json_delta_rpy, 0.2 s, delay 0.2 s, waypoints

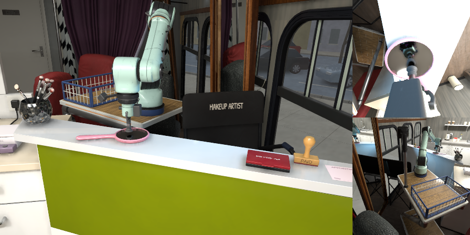R 607 -559 1100, 2 -4 -100, 53 -85 5, 0. Camera 1208 -1145 1439, -54 77 -33, 81 58 2

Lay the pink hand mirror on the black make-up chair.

{"arm": {"position": {"x": -0.1, "y": -1.2, "z": -8.5}, "rotation": {"roll": 0.1, "pitch": 0.1, "yaw": 0.0}}}
